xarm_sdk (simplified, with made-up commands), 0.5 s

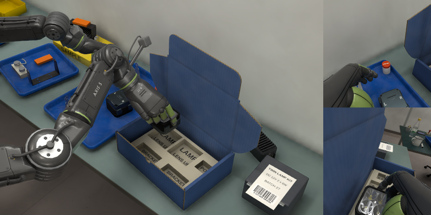R 697 -182 119, 40 7 -91, 15 -99 -1, 40, tips 15 10 125, 15 84 125, 6 45 63, -10 43 56, -22 42 50. L 668 52 105, 1 -49 -87, -100 -2 0, 95, tips 15 9 124, 21 -101 126, 4 -102 125, -13 -103 121, -28 -101 104. Base. Camera 223 -862 913, 42 61 -68, 83 -56 1
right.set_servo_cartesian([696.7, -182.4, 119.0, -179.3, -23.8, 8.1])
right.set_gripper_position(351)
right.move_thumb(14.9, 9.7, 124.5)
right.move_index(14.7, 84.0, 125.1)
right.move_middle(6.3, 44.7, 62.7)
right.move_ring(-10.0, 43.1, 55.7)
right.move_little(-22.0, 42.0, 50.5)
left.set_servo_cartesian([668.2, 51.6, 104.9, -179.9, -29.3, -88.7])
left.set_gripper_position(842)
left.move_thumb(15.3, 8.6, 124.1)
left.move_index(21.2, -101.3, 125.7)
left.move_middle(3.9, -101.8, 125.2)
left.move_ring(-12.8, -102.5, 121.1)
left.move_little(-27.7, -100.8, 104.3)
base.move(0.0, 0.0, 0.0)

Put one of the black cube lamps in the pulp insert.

right.set_servo_cartesian([696.2, -182.5, 80.4, -179.3, -23.7, 8.1])
right.set_gripper_position(214)
right.move_thumb(17.0, 39.2, 119.5)
right.move_index(17.8, 53.3, 119.2)
right.move_middle(6.3, 44.8, 62.6)
right.move_ring(-10.2, 43.3, 55.6)
right.move_little(-21.6, 42.0, 50.4)
left.set_servo_cartesian([668.1, 51.5, 104.6, -179.9, -29.4, -88.7])
left.set_gripper_position(839)
left.move_thumb(15.4, 8.5, 124.1)
left.move_index(21.2, -101.4, 126.0)
left.move_middle(3.8, -102.1, 124.7)
left.move_little(-27.9, -101.7, 104.1)
